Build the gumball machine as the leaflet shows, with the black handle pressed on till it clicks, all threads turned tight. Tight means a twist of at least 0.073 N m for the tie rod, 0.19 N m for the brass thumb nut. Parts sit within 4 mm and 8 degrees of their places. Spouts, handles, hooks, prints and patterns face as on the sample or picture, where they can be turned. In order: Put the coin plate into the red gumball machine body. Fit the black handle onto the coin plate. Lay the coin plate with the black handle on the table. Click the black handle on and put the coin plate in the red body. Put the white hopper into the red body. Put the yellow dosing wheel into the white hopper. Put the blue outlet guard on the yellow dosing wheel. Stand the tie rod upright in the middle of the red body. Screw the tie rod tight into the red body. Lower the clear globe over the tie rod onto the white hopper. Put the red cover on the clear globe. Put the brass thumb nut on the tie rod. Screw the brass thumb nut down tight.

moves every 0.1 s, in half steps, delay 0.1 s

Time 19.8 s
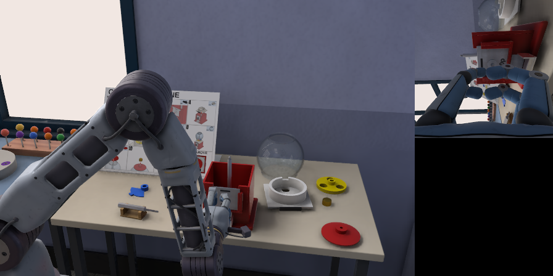C524 R509654488520500598500600500000t500498646i518512610m482511608r482489609e469563428

Ri500504505m500500504r500500503
Rt500501501i500507505m500504505r500497504
Ri500507505m500504505r500497504
Ri500505504r500498504
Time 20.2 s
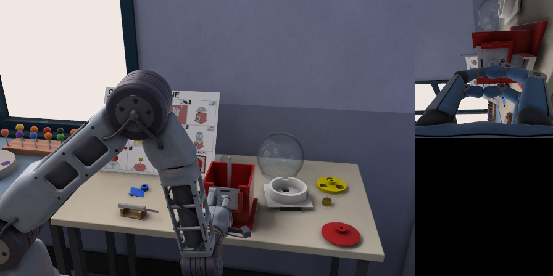C524 R509654488520500598500600500000t500500646i518513615m482509612r482491613e469563428

Ri500503504m500502504r500498504
Ri500503504m500501504r500499504
Ri500502504m500501504r500498504
Ri500502504m500502504r500498504
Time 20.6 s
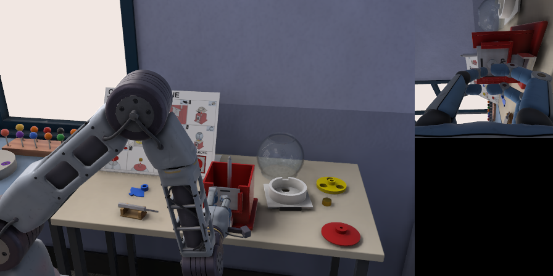C524 R509654488520500598500600500002t500501647i518519621m482512619r482488620e469563428

Ri500502503m500502504r500498504
Ri500502503m500502504r500498504
Ri500502503m500502504r500498504
R496500501499498498500i500502503m500502504r500498503
R489500504497494499500i500503503m500502503r500498503
R474500510494488500500i500503503m500502503r500498503
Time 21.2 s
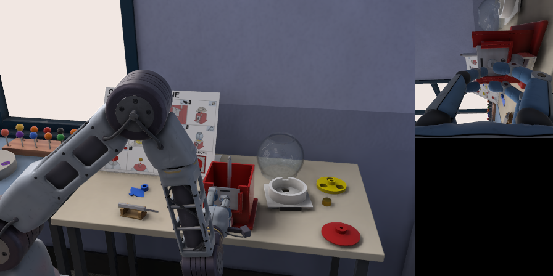C524 R508654488519501598500600499006t500500647i518522627m482516627r482484626e469563428

R457498516489480500500i500503503m500503503r500498503
R440498522483470496500i500502503m500503503r500498503
R425498528480460492500i500502503m500503503r500498503
R416498531477452489500i500503503m500502503r500498503
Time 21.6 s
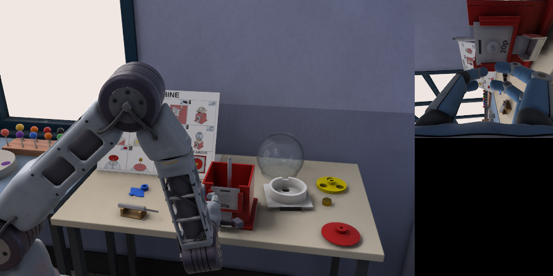C524 R498654492504509600503600491009t500500647i518525630m482519630r482482629e466560429

R415498534474448486500i500503503m500502503r500497503
R421500534474448482500i500503503m500502503r500497503
R429502533475446479500i500503503m500502503r500497503
R437502532478446476500i500503503m500503503r500497503
